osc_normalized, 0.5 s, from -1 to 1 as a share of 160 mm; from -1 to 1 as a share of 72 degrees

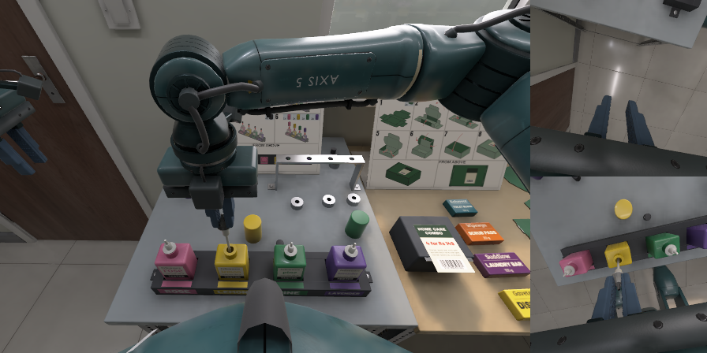R 318 64 215, -1 -1 -100, 0 -100 1, 10. L 432 429 228, 0 -1 -100, -100 0 0, 23. Base. Head 0 45. Camera 111 0 507, 71 0 -70, 0 -100 0

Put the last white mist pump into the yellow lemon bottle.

[0.000, 0.001, -0.360, 0.000, 0.000, 0.000, 0.87, 0.000, 0.000, 0.000, 0.000, 0.000, 0.000, 0.59, 0.000, 0.000, 0.000, 0.000, 0.000]
